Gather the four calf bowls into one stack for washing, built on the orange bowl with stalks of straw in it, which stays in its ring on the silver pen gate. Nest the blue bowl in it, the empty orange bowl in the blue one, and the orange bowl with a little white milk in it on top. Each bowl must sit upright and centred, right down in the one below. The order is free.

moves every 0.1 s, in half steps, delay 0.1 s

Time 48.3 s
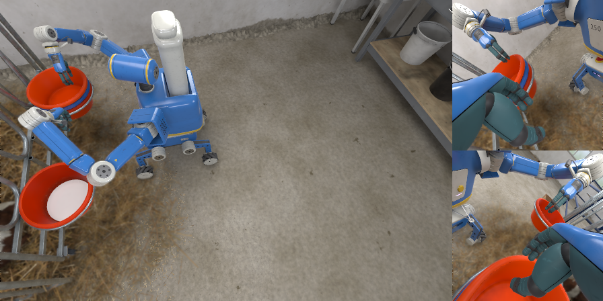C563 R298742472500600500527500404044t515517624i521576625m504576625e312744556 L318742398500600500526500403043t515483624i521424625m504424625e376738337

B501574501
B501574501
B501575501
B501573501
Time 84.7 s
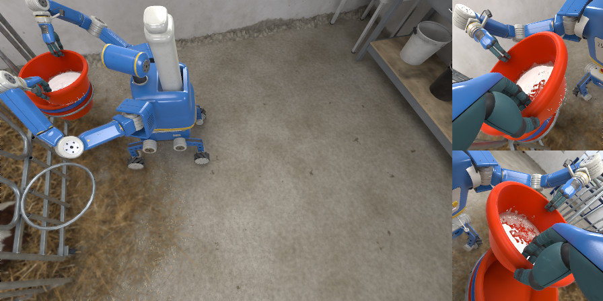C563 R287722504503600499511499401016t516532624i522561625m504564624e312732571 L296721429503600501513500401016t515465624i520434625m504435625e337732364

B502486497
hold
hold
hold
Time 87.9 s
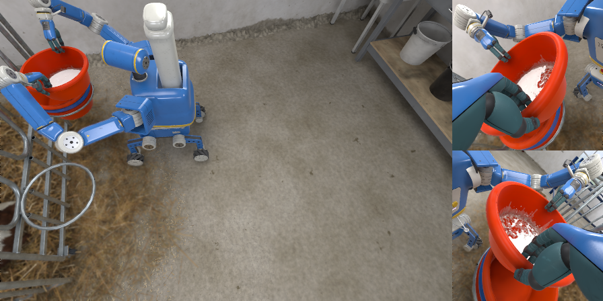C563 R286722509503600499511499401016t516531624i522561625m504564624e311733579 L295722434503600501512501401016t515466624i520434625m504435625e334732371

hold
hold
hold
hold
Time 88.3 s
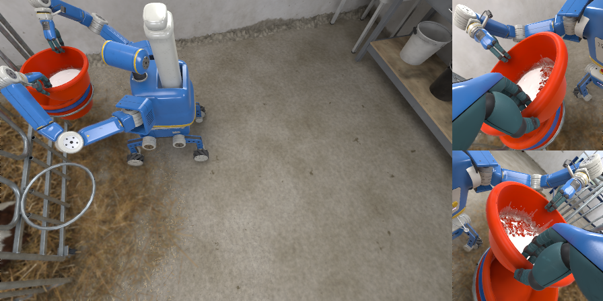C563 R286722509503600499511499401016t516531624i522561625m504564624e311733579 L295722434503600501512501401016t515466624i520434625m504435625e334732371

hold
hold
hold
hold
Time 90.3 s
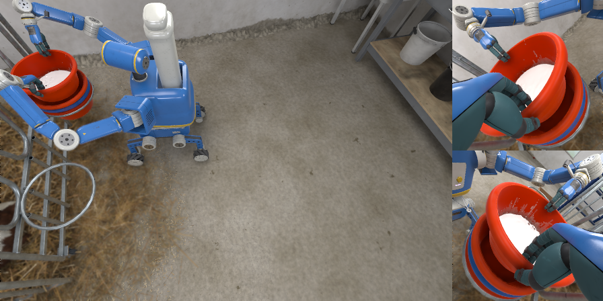C563 R258736515502600500522500402016t515531624i520561625m505564624e306733571 L276737442501600502523501403016t515466624i521435625m504436625e327737377

R502572501 L502572501500500500500e513540475
R502556501 L503556499
R503544499 L503544499
R504532501 L503532499
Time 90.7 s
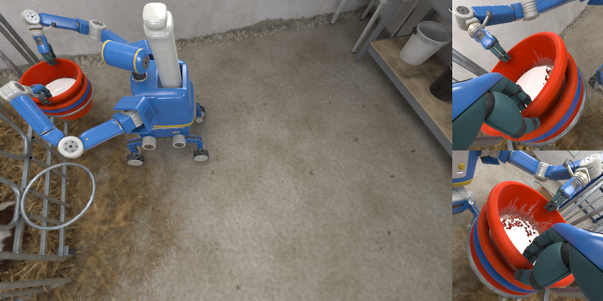C563 R258751516501600500522500402016t515531624i520561625m505564625e307742577 L275751442501600502524502403016t515466624i521435625m505435625e330745372

R502524501 L503524499
R502514501e502504505 L503516499
R502510501 L503512499
hold
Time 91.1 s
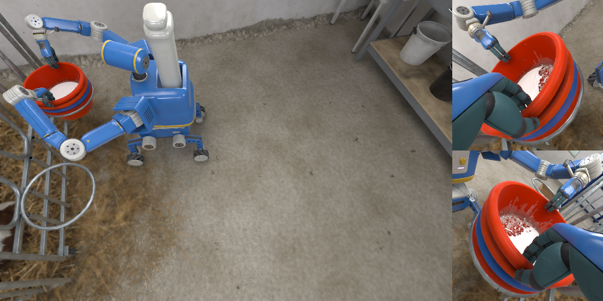C563 R258756516501600500522500402016t515531624i520561625m505564625e308745579 L275757442501600502524502403016t515466624i521435625m505435625e330749370

hold
hold
hold
Rt502523492i500483494m500493498 Lt502476490i499516495m500509496
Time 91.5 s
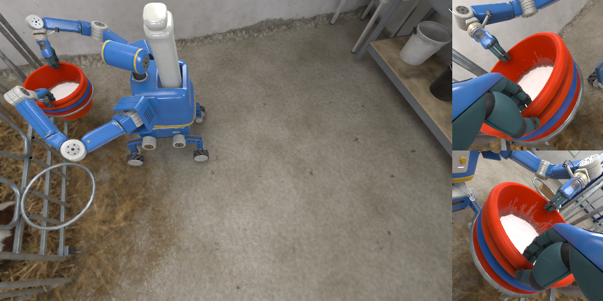C563 R258757516501600500522500402016t515531624i520561625m505564625e308745580 L275757442501600502524502403016t515466624i521435625m505435625e331749370

Rt501511497i500492498m500497499 Lt501489496i500507498m500504498
Rt500499500i500501500m500501500 Lt500501500i500499500m500499500
R502494501t500498500i499502500m500503500 L502490501t500503500i500498500m500498500
R502482501t500496500i499504500m500504500 L502478501t500504500i500496500m500496500
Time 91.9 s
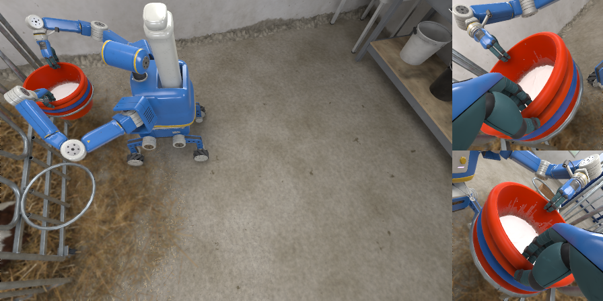C563 R258757516501600500522500402019t515530624i521563625m505565625e308745580 L275757442501600502524502403019t515467624i521432625m504434625e331749370

R502466501t500486500i500513500m500511500 L502464501t500516500i500488500m500489500
R503446499t500475500i500525500m500521501 L502448501t500527500i500476500m500480500
R503432499t500477500i501523500 L502432501t500525500i500481500m500483500
R507414498t500486500m500514500 L506414500t500515500i500490500m500487500
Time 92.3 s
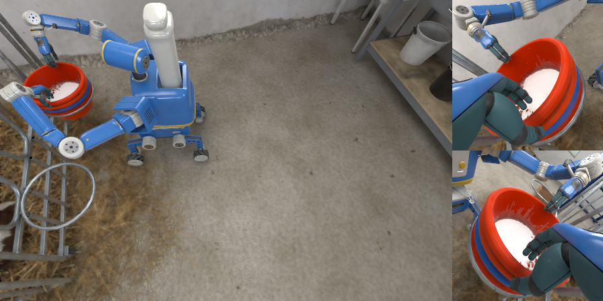C563 R258750516501600500522500402054t515512625i520581626m505581626e307742578 L275750442501600502524502403055t515487624i521415626m504419625e330746371

R518406498 L514406497e494448521
R547422494500504500500e512460502 L538422490499504502500e509458505
R578450490500508500500 L559450485499508502500e520476486
R598476488499510502500 L574476482497510501500
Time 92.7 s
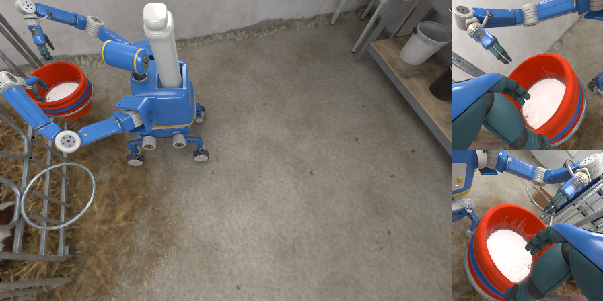C563 R264734515501600500520500402073t515503624i521590625m504591625e307734574 L280734441500600502522501402072t515497624i521410626m504410625e329738375

R604488489499508502500 L577488481498510499500
R602494488500508500500 L577494481498510499500
R598496488500508500500 L573494481500510500500
R582498489498508499500 L562494486500510500500
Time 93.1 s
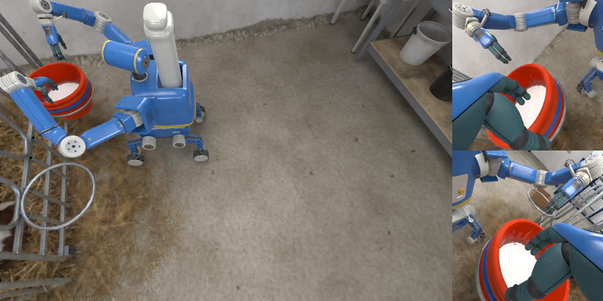C563 R284732513500600501514501401073t515503624i521590625m504591625e315734585 L295732437500600500515500401072t515497624i521410626m504410625e335737368

R564498493498506499500e530494530 L548496490498508499500
R537496496e519494518 L528498493
Re507496505
R503498499
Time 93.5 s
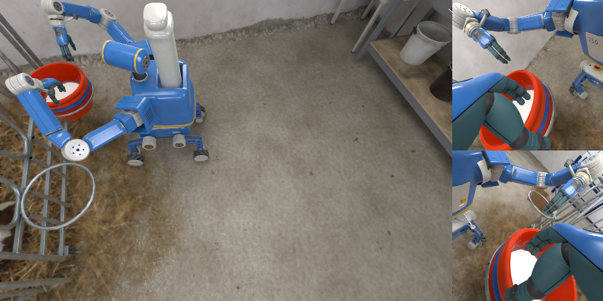C563 R295732511500600500511500401073t515503624i521590625m504591625e321733591 L303732435500600500511500401072t515497624i521410626m504410625e340738364

hold
hold
L502496501
hold
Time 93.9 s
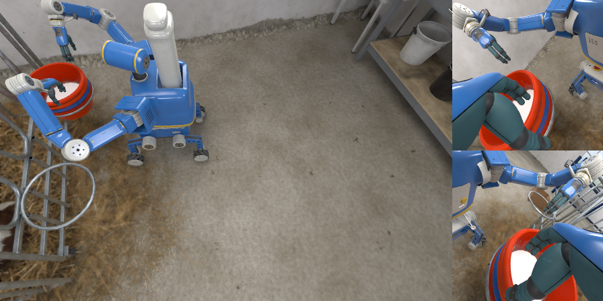C563 R295732511500600500511500401073t515503624i521590625m504591625e321733591 L303732435500600500511500401072t515497624i521410626m504410625e340738365

L502496501
L502496501
hold
hold
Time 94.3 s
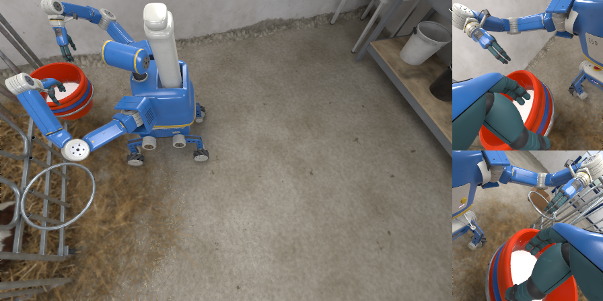C563 R295732511500600500511500401073t515503624i521590625m504591625e321733591 L303732436500600500511500401072t515497624i521410626m504410625e340738365

hold
hold
hold
hold
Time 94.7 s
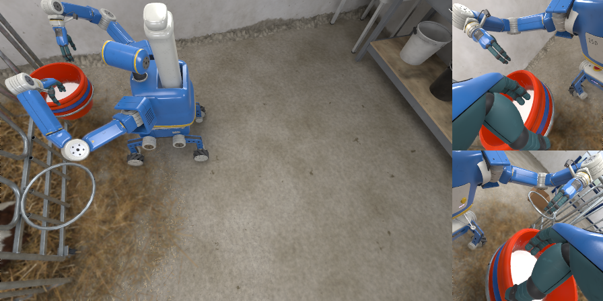C563 R295732511500600500511500401073t515503624i521590625m504591625e321733591 L303732436500600500511500401072t515497624i521410626m504410625e340738365

hold
hold
hold
hold
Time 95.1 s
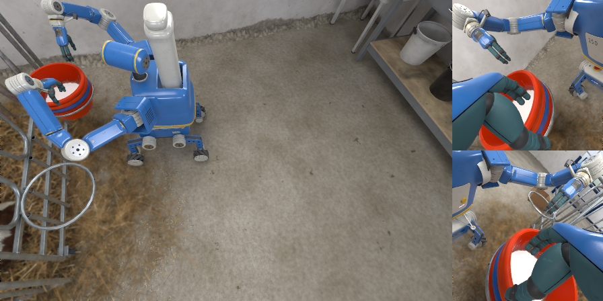C563 R295732511500600500511500401073t515503624i521590625m504591625e321733591 L303732436500600500511500401072t515497624i521410626m504410625e340738365

hold
hold
hold
hold
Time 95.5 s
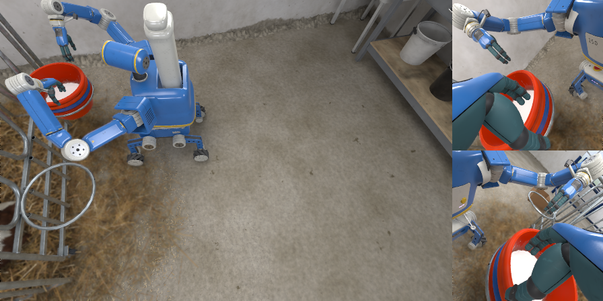C563 R295732511500600500511500401073t515503624i521590625m504591625e321733591 L303732436500600500511500401072t515497624i521410626m504410625e340738365

hold
hold
hold
hold
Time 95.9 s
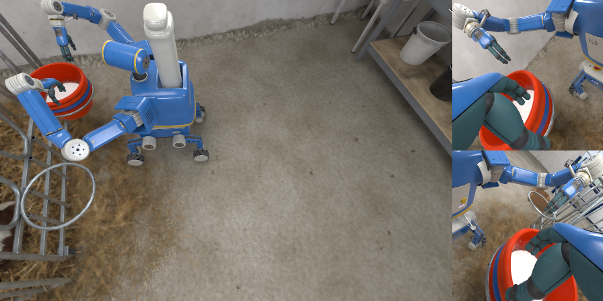C563 R295732511500600500511500401073t515503624i521590625m504591625e321733591 L303732436500600500511500401072t515497624i521410626m504410625e340738365

hold
hold
hold
hold
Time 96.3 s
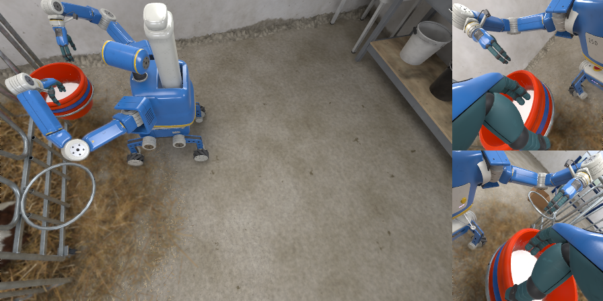C563 R295732511500600500511500401073t515503624i521590625m504591625e321733591 L303732436500600500511500401072t515497624i521410626m504410625e340738365

hold
hold
hold
hold
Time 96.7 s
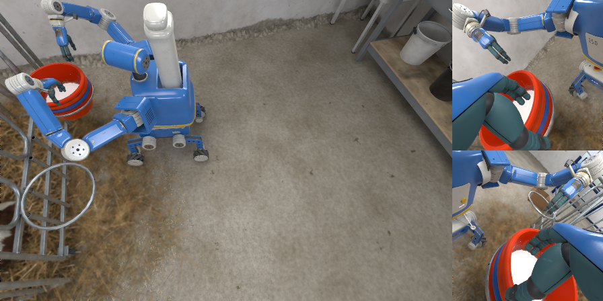C563 R295732511500600500511500401073t515503624i521590625m504591625e321733591 L303732436500600500511500401072t515497624i521410626m504410625e340738365

hold
hold
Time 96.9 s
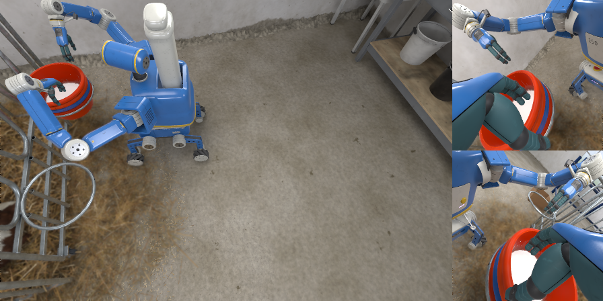C563 R295732511500600500511500401073t515503624i521590625m504591625e321733591 L303732436500600500511500401072t515497624i521410626m504410625e340738365

hold
hold
hold
hold
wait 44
done
